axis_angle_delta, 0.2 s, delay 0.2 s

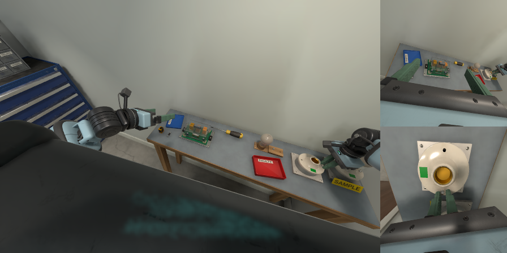R 517 -520 65, -1 0 -100, 99 17 -1, 13. L 419 246 280, 80 -39 -44, -30 -91 27, 110. Base. Camera 83 23 640, 63 19 -75, 29 -96 0

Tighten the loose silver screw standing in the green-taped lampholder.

right position: 0.3 0.2 -0.1; rotation: 0.01 0.00 1.00 35.2
left position: 0.0 0.0 0.0
